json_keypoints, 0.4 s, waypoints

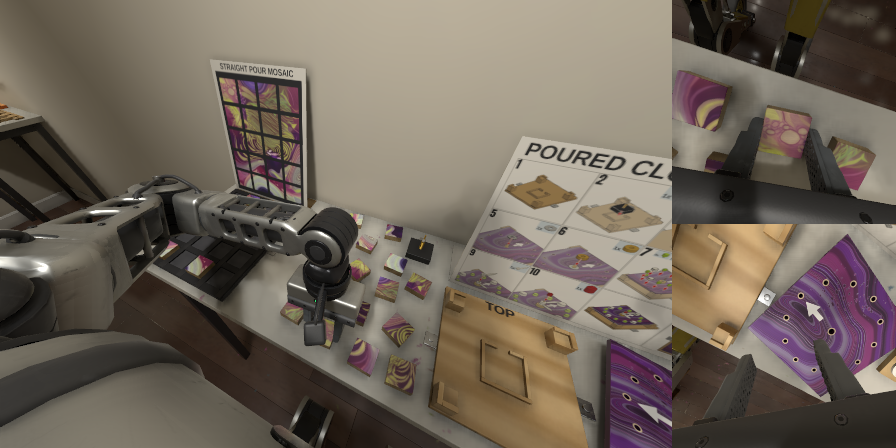R 296 -324 131, 0 0 -100, 69 -72 0, 58. L 250 122 19, -17 -1 -98, -7 100 0, 41. Base. Head 25 44. Camera 114 35 433, 65 30 -69, 42 -91 0
{"right": {"points": [296.4, -324.6, 251.3, 269.6, -296.2, 131.4, 323.4, -352.3, 131.3]}, "left": {"points": [270.7, 123.1, 137.3, 247.8, 152.3, 19.2, 252.2, 91.7, 19.0]}, "base": [0.0, 0.0, 0.000], "head": [0.436, 0.767]}

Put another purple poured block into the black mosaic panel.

{"right": {"points": [296.5, -324.8, 251.4, 269.5, -296.5, 131.4, 322.8, -353.1, 131.3]}, "left": {"points": [288.7, 157.8, 177.3, 262.2, 177.5, 59.2, 275.2, 128.2, 59.0]}, "head": [0.434, 0.767]}
